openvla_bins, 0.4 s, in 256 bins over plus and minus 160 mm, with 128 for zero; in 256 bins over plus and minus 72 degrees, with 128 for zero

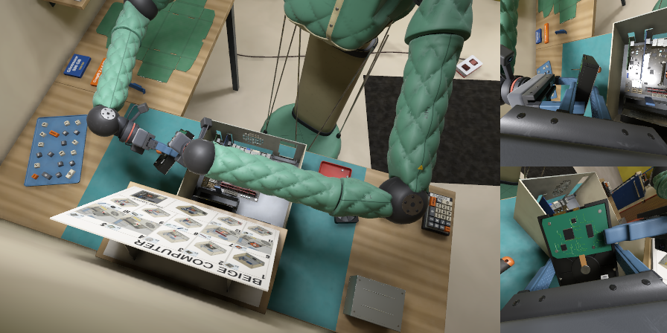R -245 -47 979, 80 39 46, 43 18 -89, 101. L -204 -60 940, -42 -18 89, 70 57 44, 26. Base. Camera 1138, -1 -36 -93

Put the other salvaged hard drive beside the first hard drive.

118 123 122 128 128 128 255 128 128 128 128 128 128 1 128 128 128
